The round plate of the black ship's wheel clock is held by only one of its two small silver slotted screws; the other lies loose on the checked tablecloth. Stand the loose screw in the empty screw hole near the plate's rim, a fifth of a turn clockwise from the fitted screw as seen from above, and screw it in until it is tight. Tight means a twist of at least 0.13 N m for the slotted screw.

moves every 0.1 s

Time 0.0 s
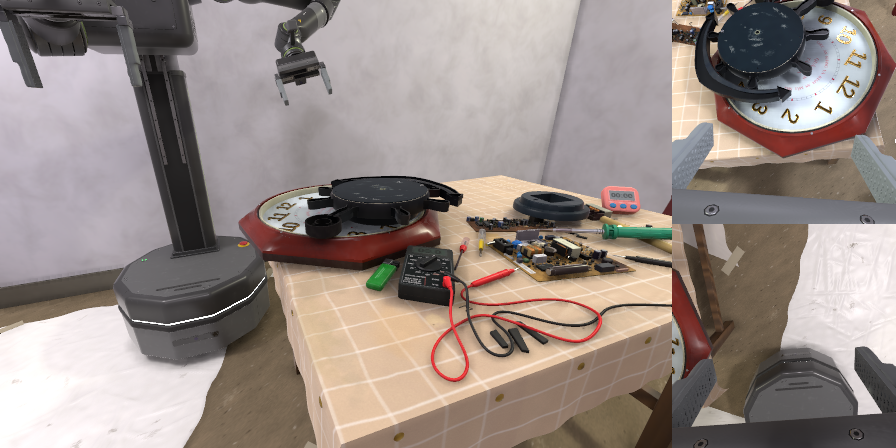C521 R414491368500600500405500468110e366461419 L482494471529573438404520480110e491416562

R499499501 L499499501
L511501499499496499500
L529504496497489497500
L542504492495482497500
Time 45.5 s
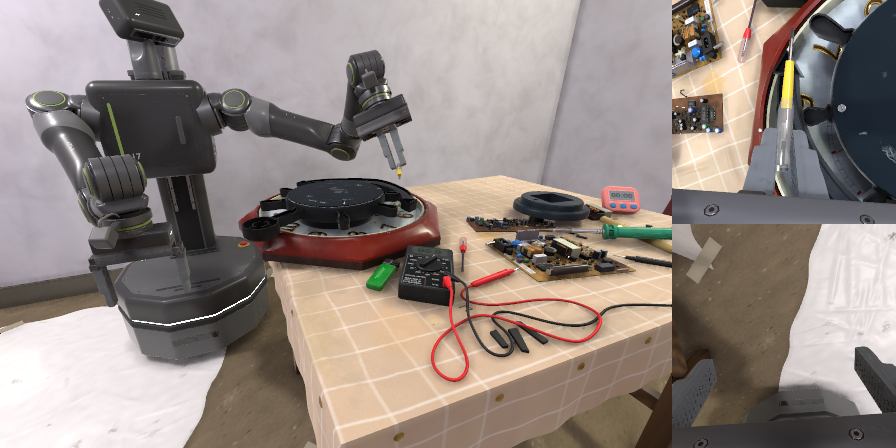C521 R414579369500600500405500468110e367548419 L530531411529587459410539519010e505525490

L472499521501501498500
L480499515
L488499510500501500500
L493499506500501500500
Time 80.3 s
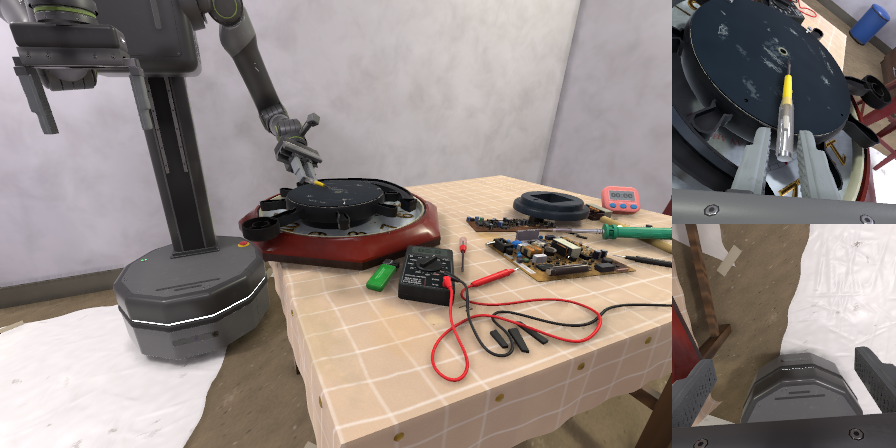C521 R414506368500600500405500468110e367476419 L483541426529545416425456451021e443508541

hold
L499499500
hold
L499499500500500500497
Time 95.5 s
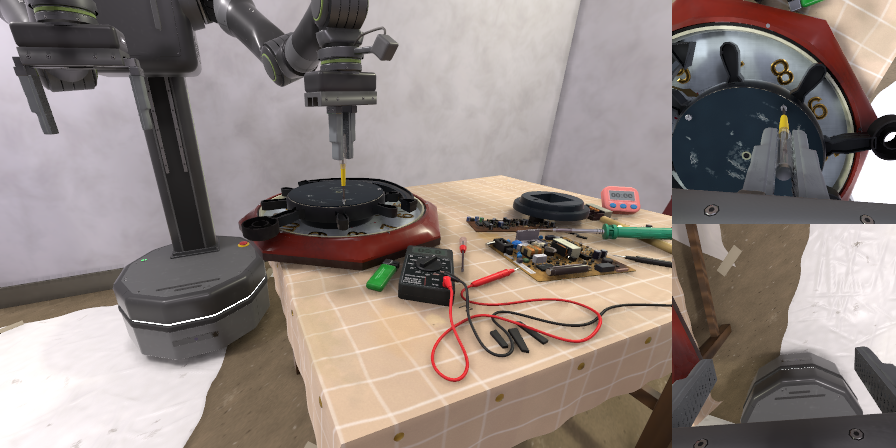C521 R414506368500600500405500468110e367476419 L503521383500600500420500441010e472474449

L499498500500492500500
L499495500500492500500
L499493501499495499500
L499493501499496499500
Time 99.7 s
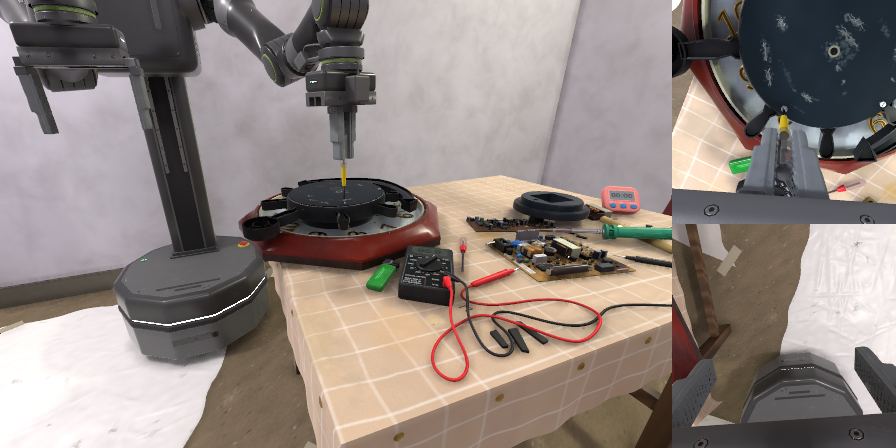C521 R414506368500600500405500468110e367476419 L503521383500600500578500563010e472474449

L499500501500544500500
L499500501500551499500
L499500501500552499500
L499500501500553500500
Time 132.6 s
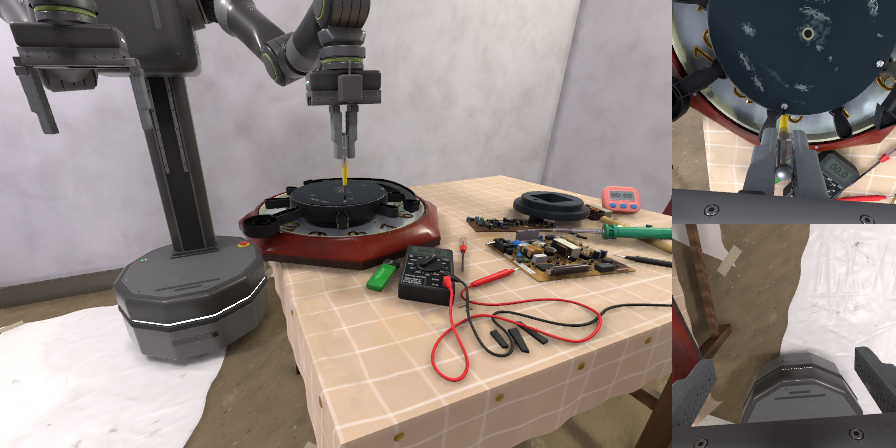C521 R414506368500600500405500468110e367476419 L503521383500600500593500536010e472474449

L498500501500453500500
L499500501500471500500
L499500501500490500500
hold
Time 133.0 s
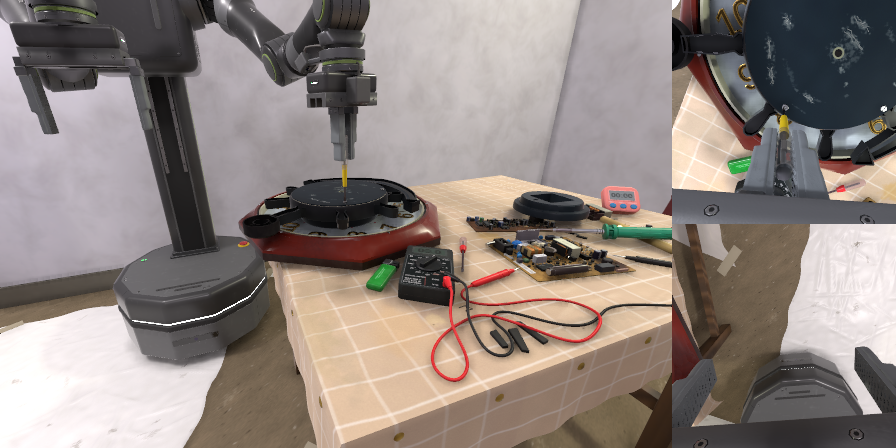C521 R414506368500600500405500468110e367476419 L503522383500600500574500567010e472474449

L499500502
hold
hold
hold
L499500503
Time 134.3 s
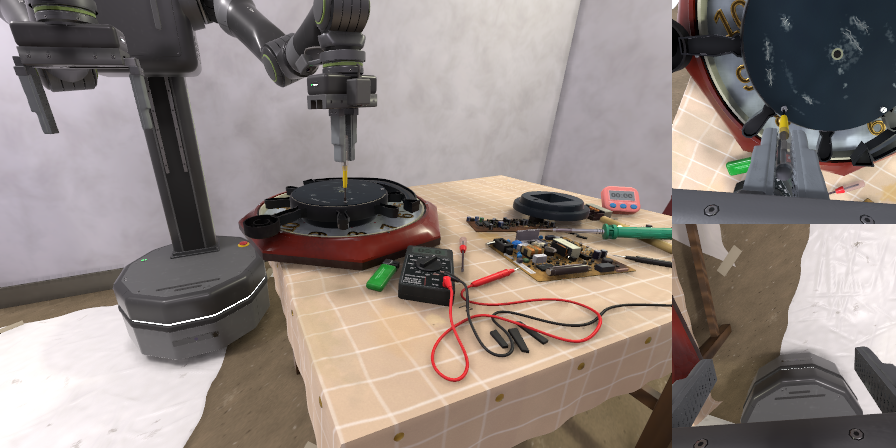C521 R414506368500600500405500468110e367476419 L503522383500600500575500567010e472474449

L499500501500522500500
L499500501500544500500
L499500501499552500500
L499500501499553500500
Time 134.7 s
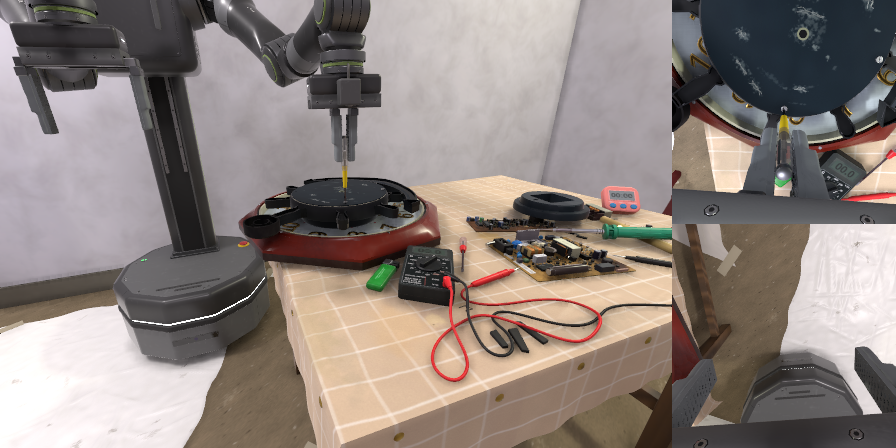C521 R414506368500600500405500468110e367476419 L503522383499600500599501511010e472474449

L499500501500553499500
L499500501500553499500
L499500501500553500500
L499500501500553500500
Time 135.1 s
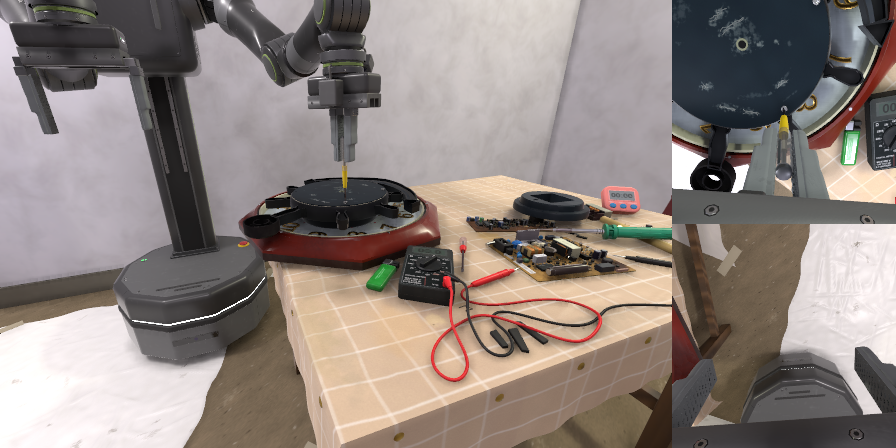C521 R414506368500600500405500468110e367476419 L503522383499600500577501436010e472474449

L499500502499553499500
L499500502499553499500
L499500501500553500500
L499500501500553500500
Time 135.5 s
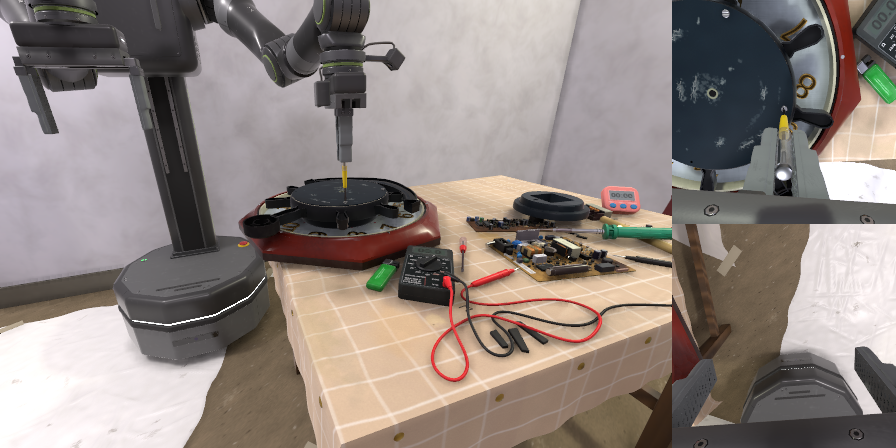C521 R414506368500600500405500468110e367476419 L503522383500600500508500400010e472475449

L499500501500553500500
L499500501500553500500
L499500501500553500500
L499500501499550500500
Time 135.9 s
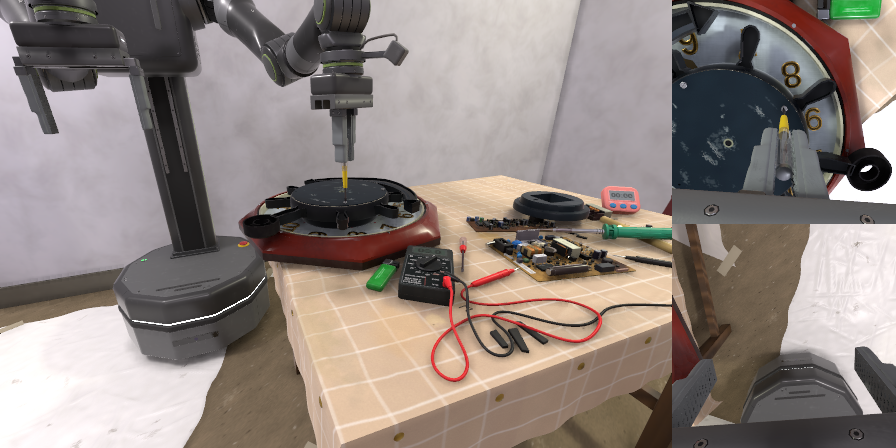C521 R414506368500600500405500468110e367476419 L503522383500600501435500424010e472474449

L499500501499534500500
L499499501499516500500
L498499501500501499500
L498498501500492499500
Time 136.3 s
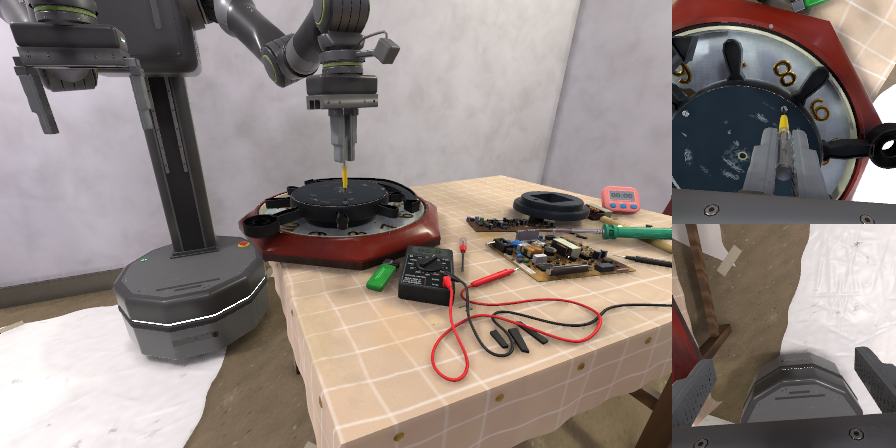C521 R414506368500600500405500468110e367476419 L503522383500600500422500438010e472475449

L499496501500492500500
L499493501499496500500
L499493501499497500500
L499495501500492500500
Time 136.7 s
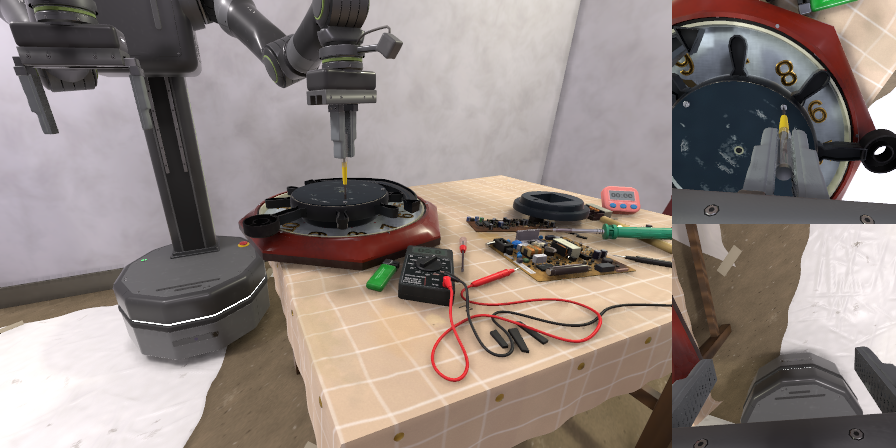C521 R414506368500600500405500468110e367476419 L503521383500600500427500431010e472475450

L499497501500475500500
L499498501500459500500
L499499501500451500500
L499499501500449500500
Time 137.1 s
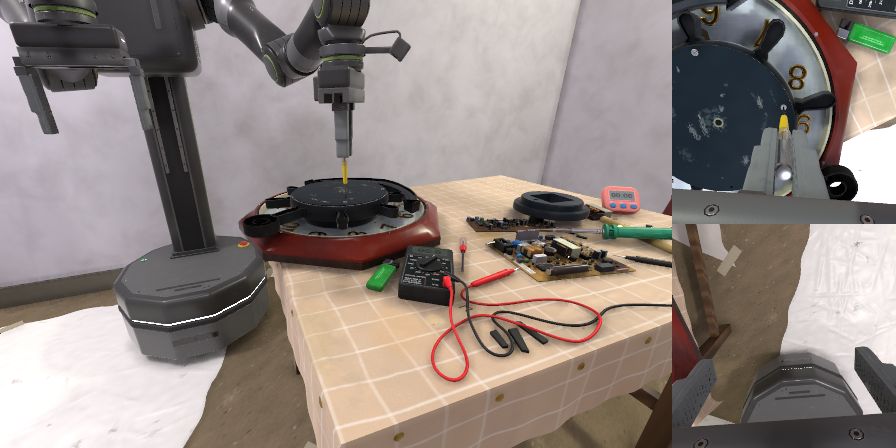C521 R414506368500600500405500468110e367476419 L503520383500600500481500402010e472474450

L498499501500449500500
L498500501500450500500
L499500501500450500500
L499499501500449500500
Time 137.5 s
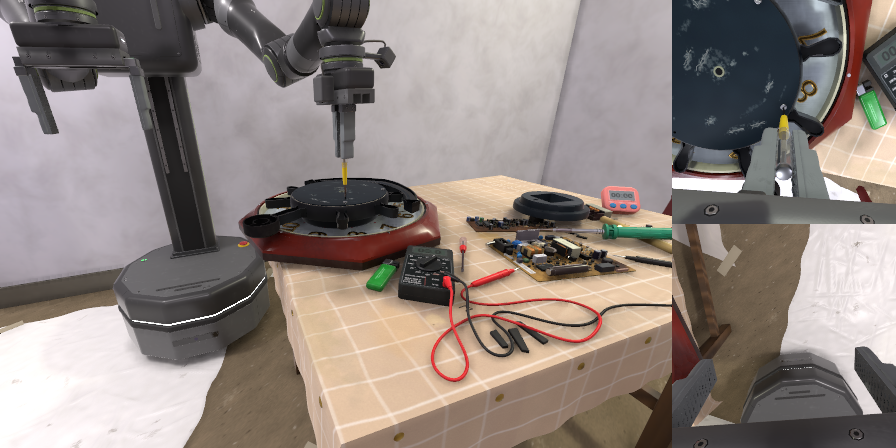C521 R414506368500600500405500468110e367476419 L503521383500600500555500416010e472474450

L499499501500449500500
L499499501500449500500
L498499501500449500500
L498499500500450500500
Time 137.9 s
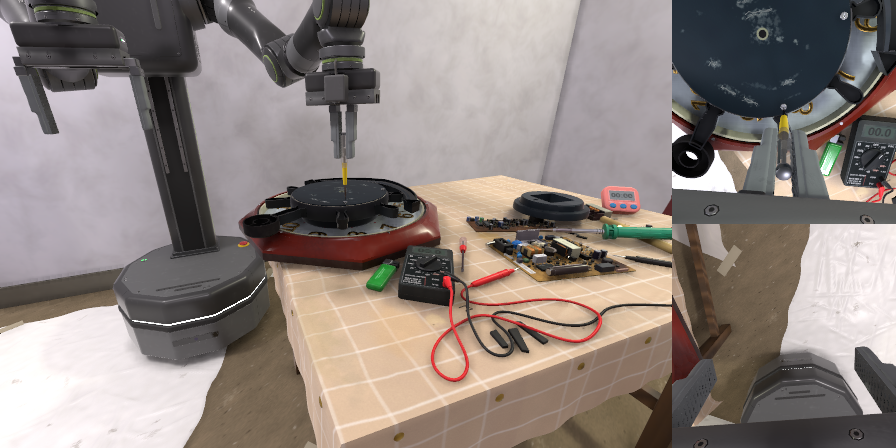C521 R414506368500600500405500468110e367476419 L503521383500600500598500479010e472475450

L499500501500450500500
L499499501500449500500
L499499501500449500500
L498499501500453500500
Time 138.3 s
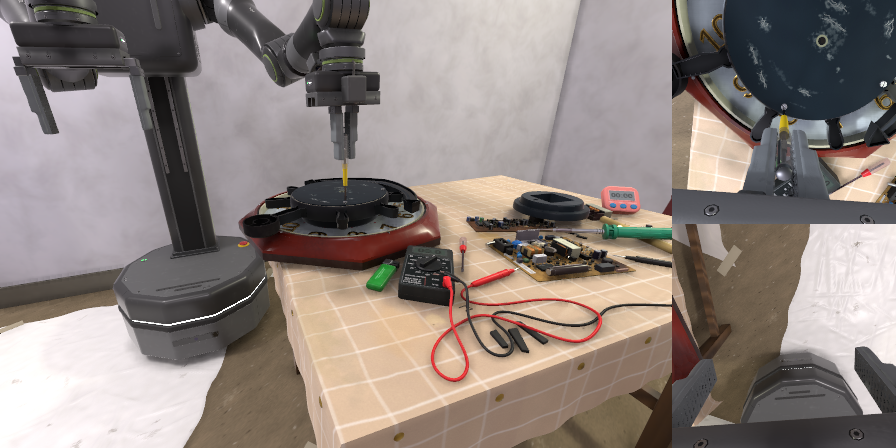C521 R414506368500600500405500468110e367476419 L503521383500600500585500553010e472474449

L498500501500471500500
L499500501500490500500
L499500501
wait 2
L499500502
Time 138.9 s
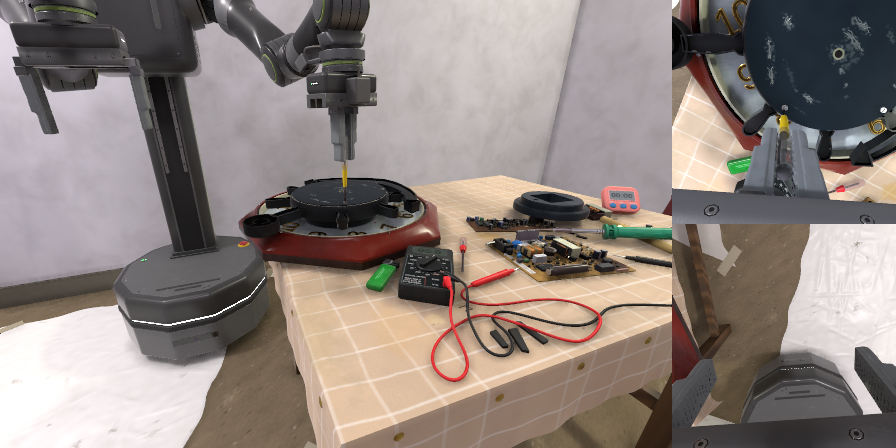C521 R414506368500600500405500468110e367476419 L503522383500600500575500567010e472474449

hold
L499500503
hold
L500500503
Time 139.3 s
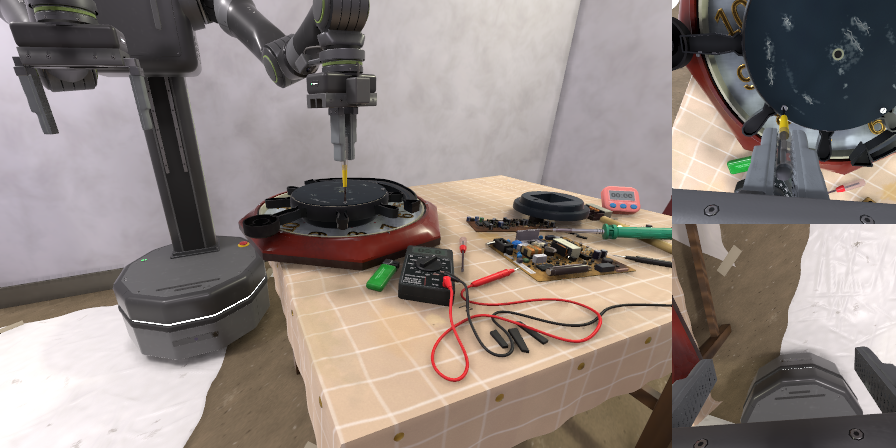C521 R414506368500600500405500468110e367476419 L503522383500600500575500566010e472475450

hold
hold
hold
L498500501
hold
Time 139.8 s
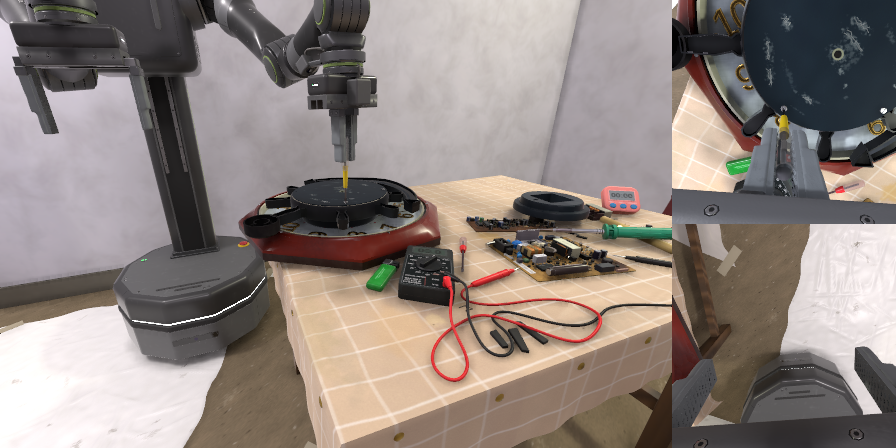C521 R414506368500600500405500468110e367476419 L503522383500600500575500567010e472475450

hold
hold
L499500501500522500500
L499500501500544500500
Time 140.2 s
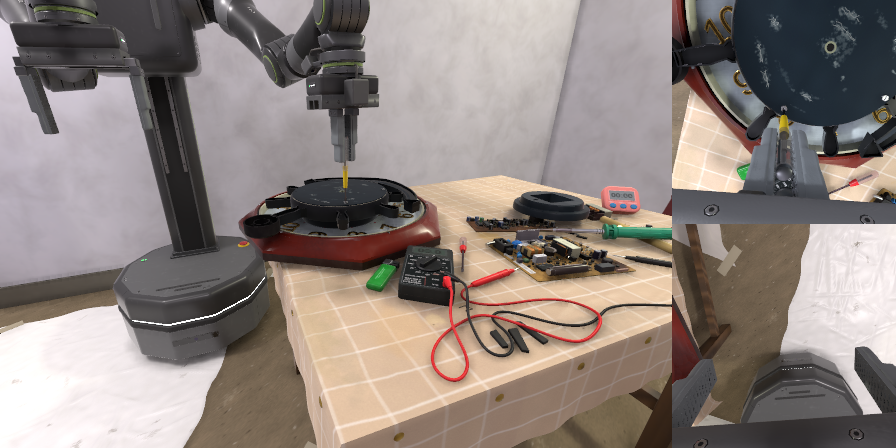C521 R414506368500600500405500468110e367476419 L503522383500600500588500548010e472475450

L499500501500551500500
L499500501500553500500
L499500501500554500500
L499500501500553500500
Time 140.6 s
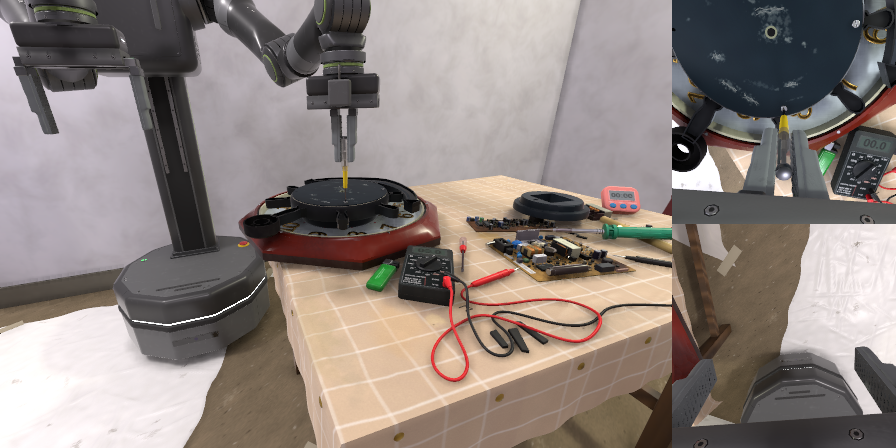C521 R414506368500600500405500468110e367476419 L503522383499600500596501471010e472474449

L499500501500553499500
L499500501500553499500
L499500501500553500500
L499500501500553500500
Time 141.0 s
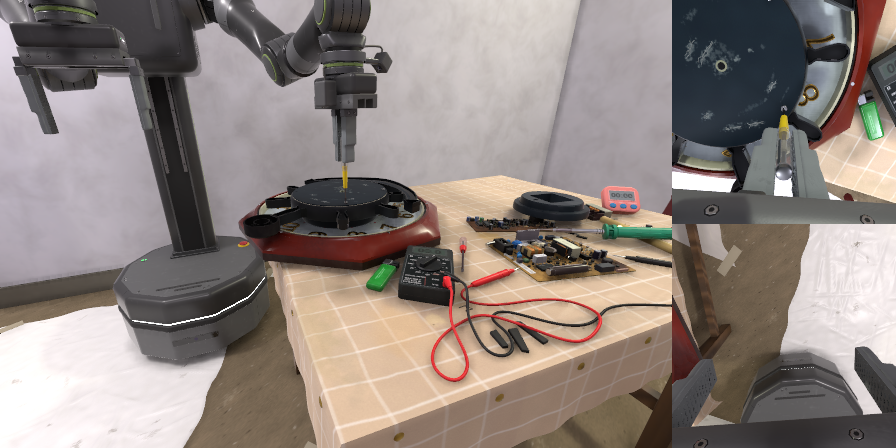C521 R414506368500600500405500468110e367476419 L503522383499600500547501412010e472474449

L499500501499553500500
L499500501499553500500
L499500501499554499500
L499500501500554499500
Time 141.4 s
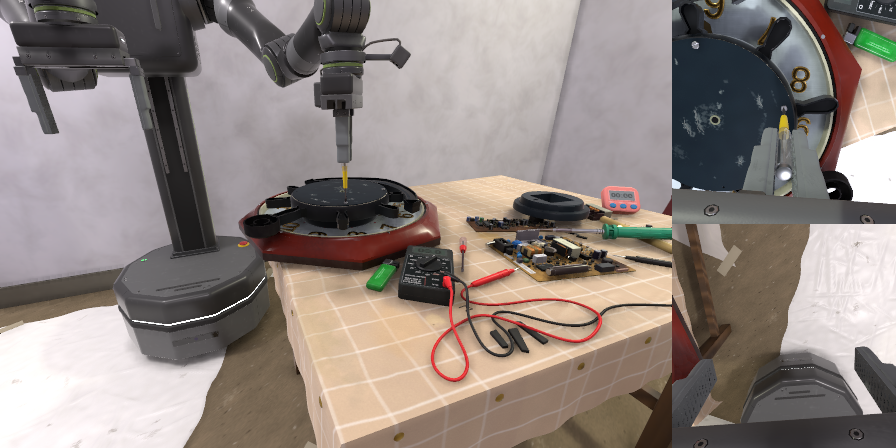C521 R414506368500600500405500468110e367476419 L503522383500600500469500405010e472475450

L499500501500553500500
L499500501499550500500
L499500501499535500500
L499499501500517500500
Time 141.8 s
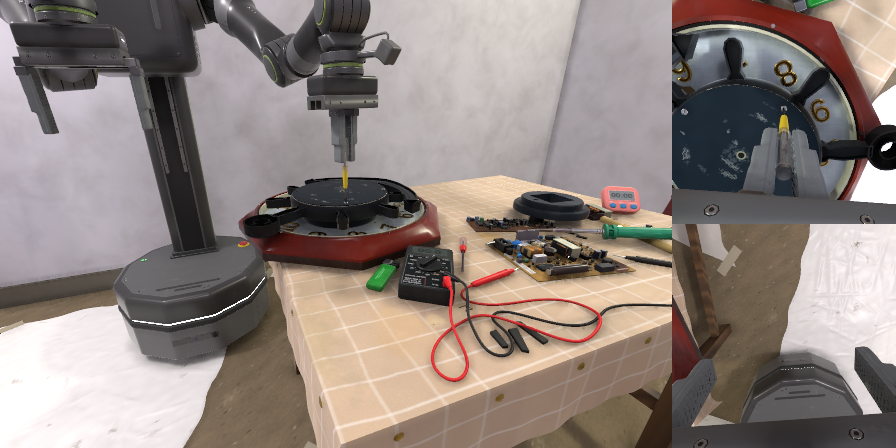C521 R414506368500600500405500468110e367476419 L503522383500600500421500439010e472475450

L499499501500502500500
L499498501499492499500
L499495501499492499500
L499493501500496500500
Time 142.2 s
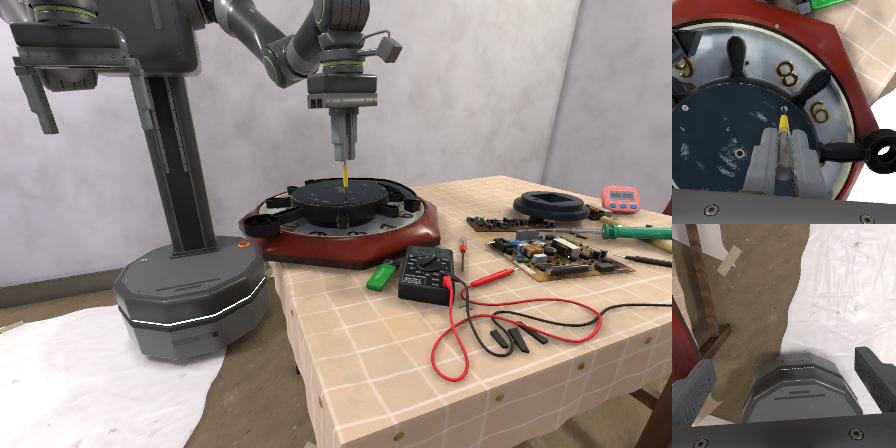C521 R414506368500600500405500468110e367476419 L504522384500600500425500434010e472475450

L498493501500496500500
L498495501500492500500
L499497501500476500500
L499498500500459500500
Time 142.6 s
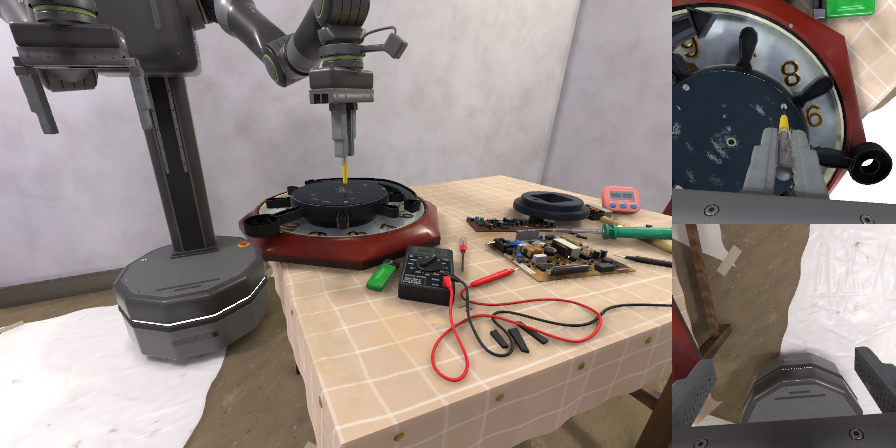C521 R414506368500600500405500468110e367476419 L503520383500600500446500416010e472474450

L499499500500451500500
L498500501500449500500
L499499501500449499500
L499499501500450499500
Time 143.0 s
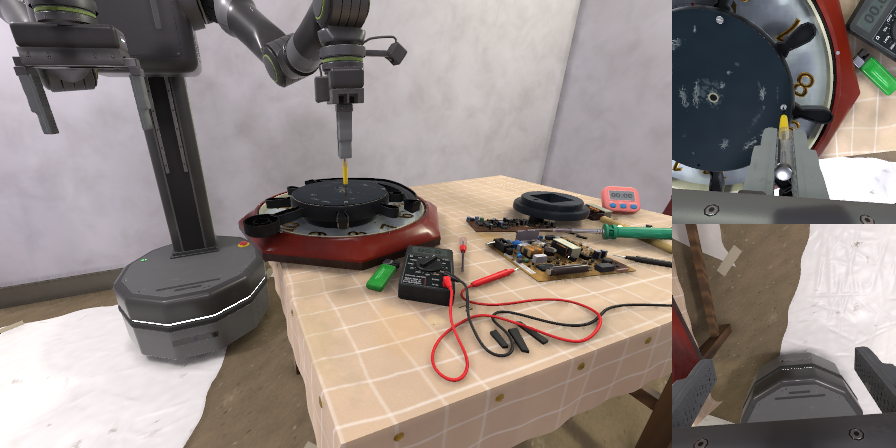C521 R414506368500600500405500468110e367476419 L504520383500600500520500402010e472474450

L498499501500450500500
L498500501500449500500
L499500501500449500500
L499499501500449500500
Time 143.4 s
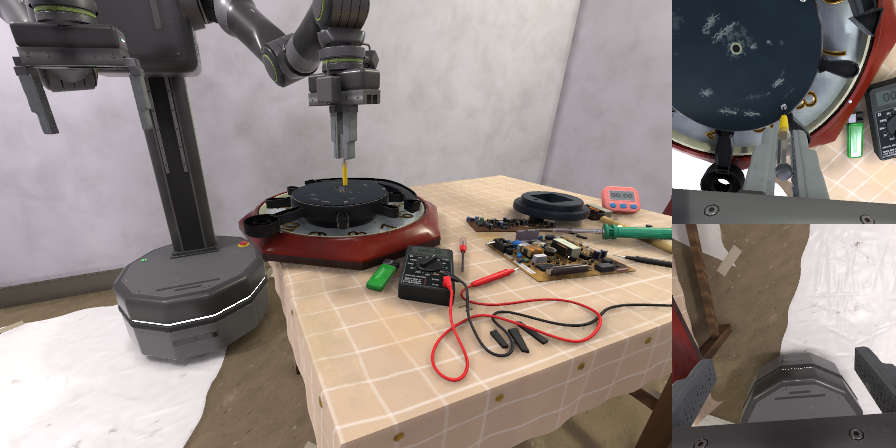C521 R414506368500600500405500468110e367476419 L503521383500600500583500444010e472474449

L499499501500449500500
L499499501500450500500
L499499500500449500500
L499499500500449500500
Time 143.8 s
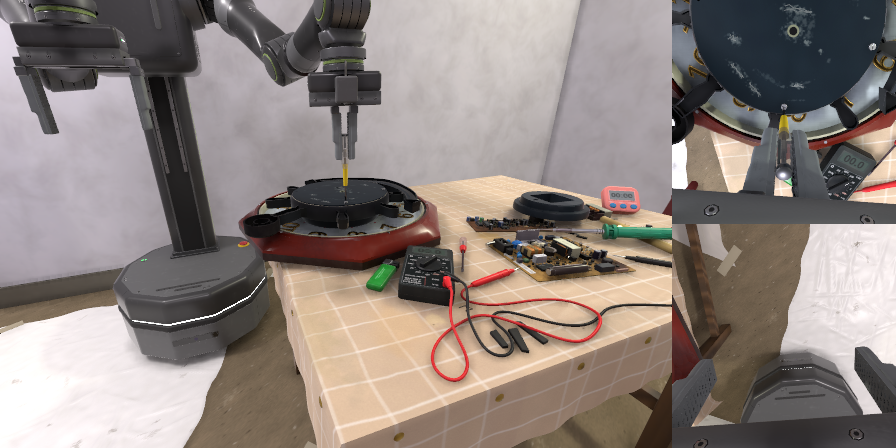C521 R414506368500600500405500468110e367476419 L504521383500600500598500518010e472474449

L498499501500449500500
L498499501500453500500
L498500501500471500500
L499500501
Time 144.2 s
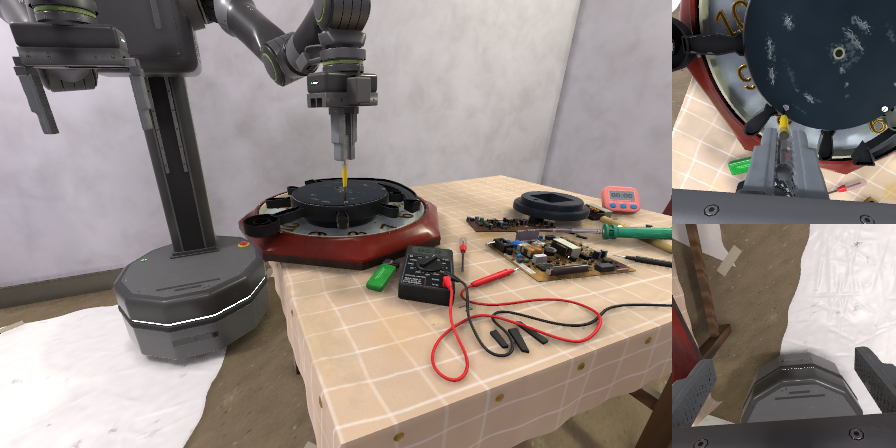C521 R414506368500600500405500468110e367476419 L503522383499600500575500566010e472474449

L499500502
L499500502500500499500
hold
hold
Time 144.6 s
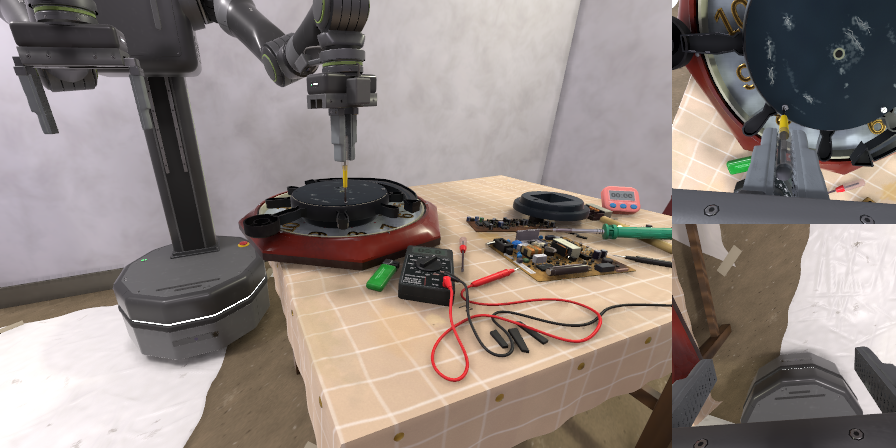C521 R414506368500600500405500468110e367476419 L503522383500600500575500567010e472474449

L499500502
L499499503
hold
L500500503
hold
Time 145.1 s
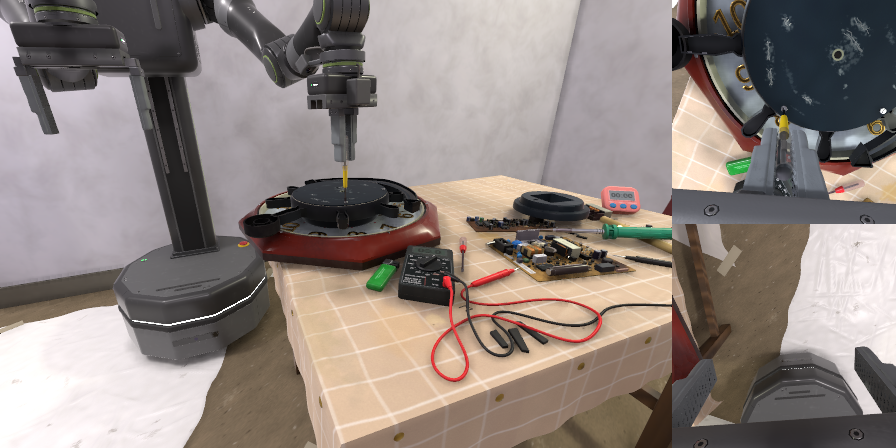C521 R414506368500600500405500468110e367476419 L504522383500600500575500566010e472475450

L499499502500499500500
hold
L498500500
hold
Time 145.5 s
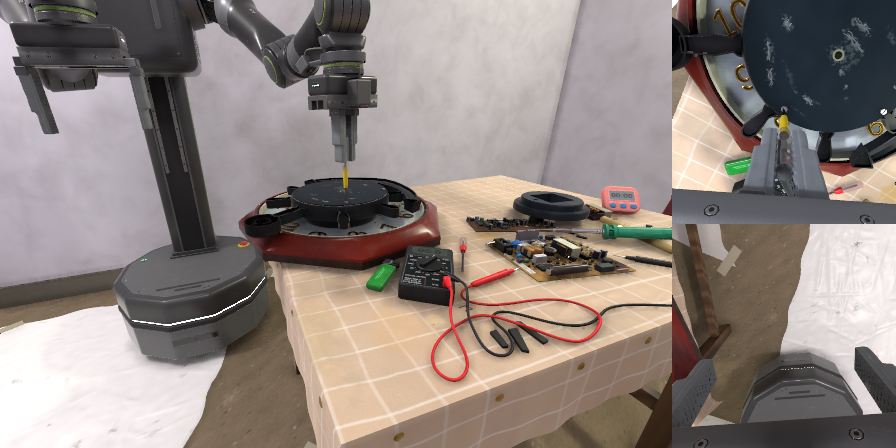C521 R414506368500600500405500468110e367476419 L504522384500600500574500567010e472475450

hold
hold
L499500501500519500500
L499500501500539500500
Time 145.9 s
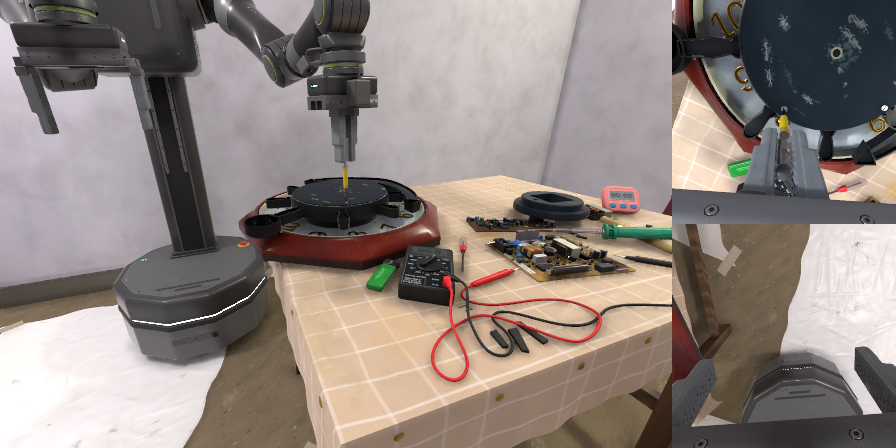C521 R414506369500600500405500468110e367476419 L504522383500600500581500558010e472475449

L499501501500545500500
L499501501500542500500
L499501501500527500500
hold
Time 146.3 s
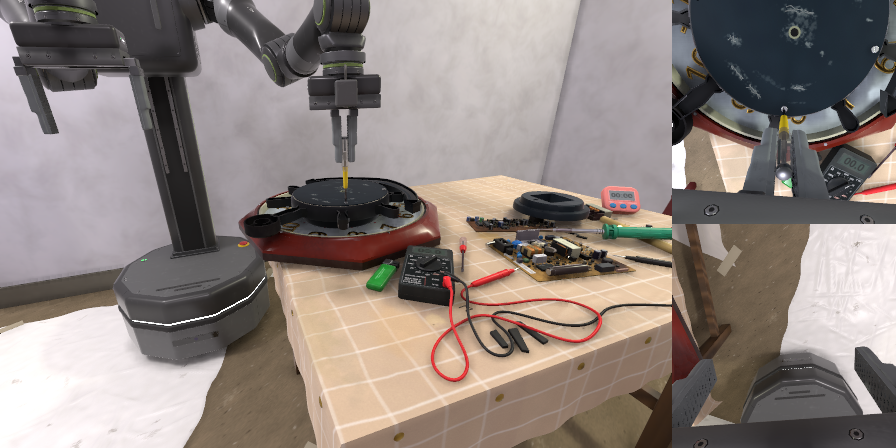C521 R414506368500600500405500468110e367476419 L504522383500600500600500506010e472474449

hold
hold
L499501502500509500500
L499501502500517500500
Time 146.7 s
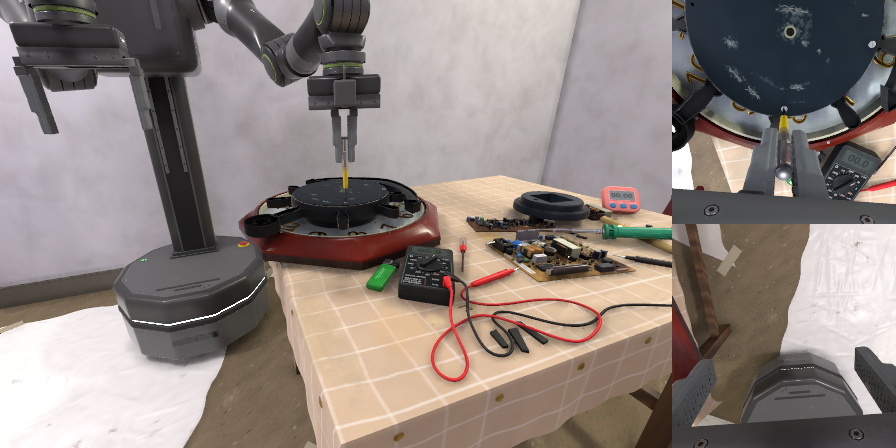C521 R414506368500600500405500468110e367476419 L504522383500600500600500500010e472474449

L499501502500512500500
hold
L499501501500501500500
hold
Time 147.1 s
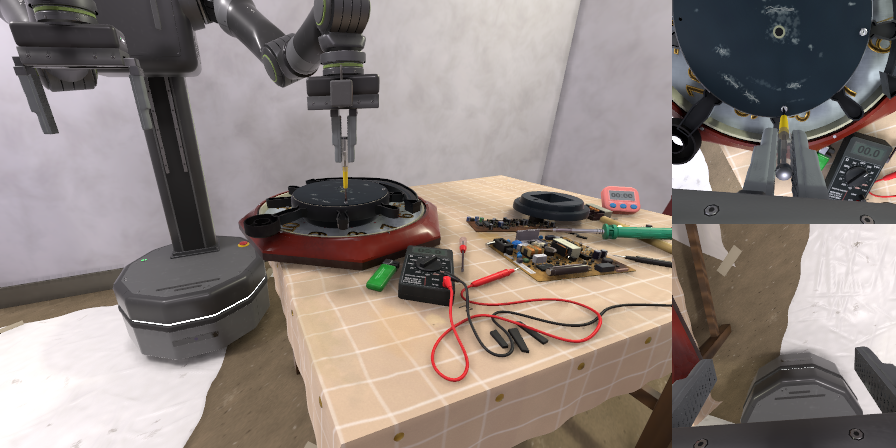C521 R414506368500600500405500468110e367476419 L504522383500600500599500489010e472474449

hold
L499501502500509500500
L499501502500516500500
L499501501500512500500
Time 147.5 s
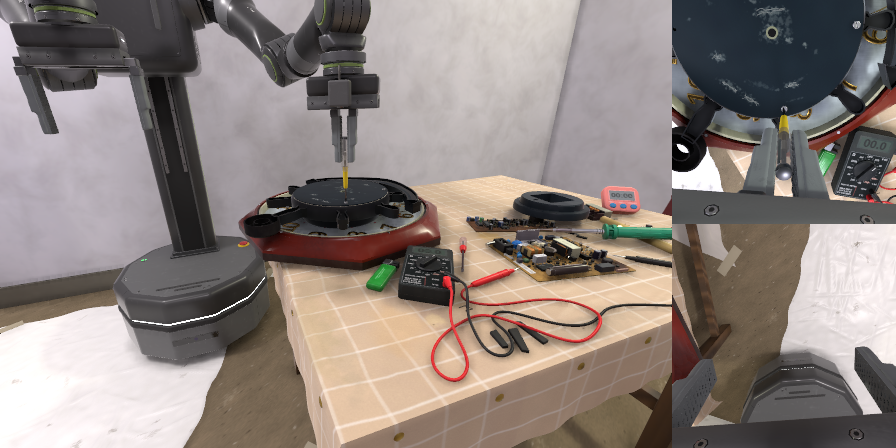C521 R414506368500600500405500468110e367476419 L504522383500600500597500477010e472474449

hold
hold
hold
L499501502500509499500
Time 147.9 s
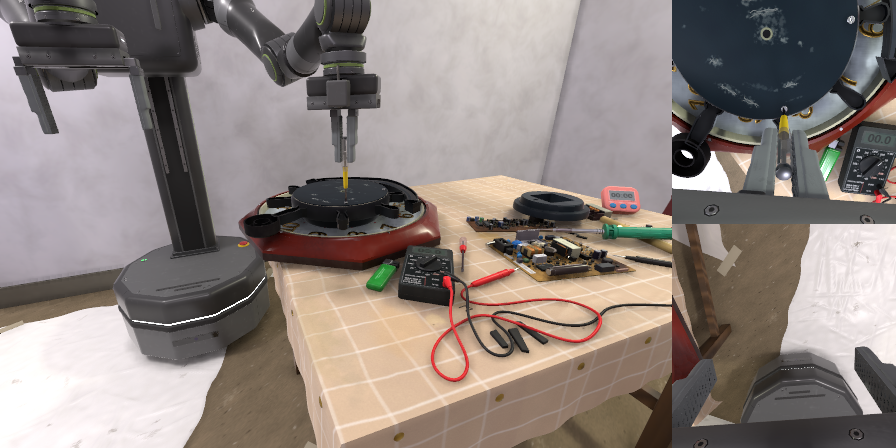C521 R414506368500600500405500468110e367476419 L504522383500600500597501474010e472474449

L499501502500516500500
L499501502500512500500
hold
hold
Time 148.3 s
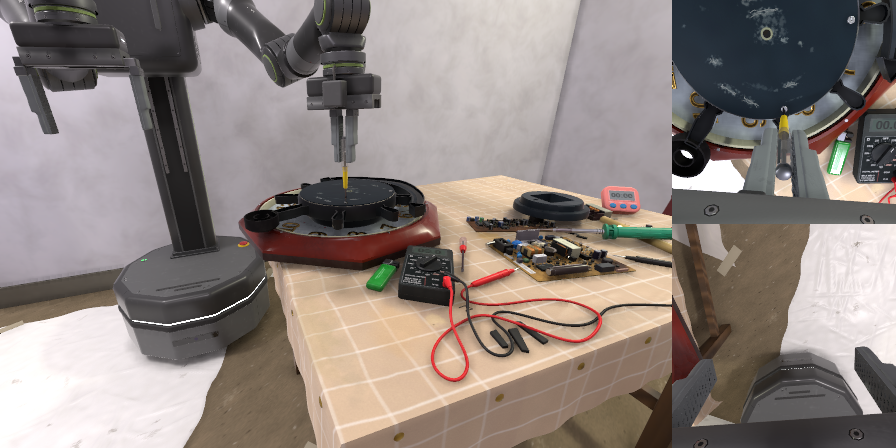C521 R414506368500600500405500468110e367476419 L503523383500600500591500459010e472475449

L499502501
L499504501500501500500
L499504501500504500500
L499504502500507500500
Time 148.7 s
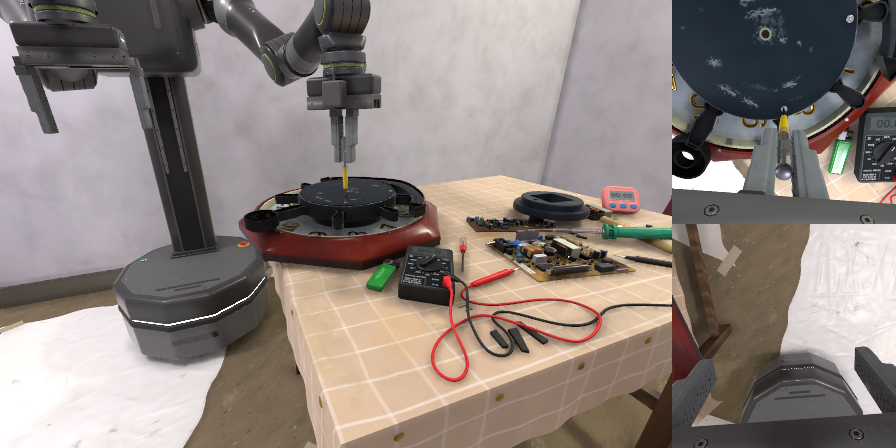C521 R413506369500600500405500468110e367476419 L504523383500600500590500457010e472474449

hold
L499504502500502500500
hold
hold
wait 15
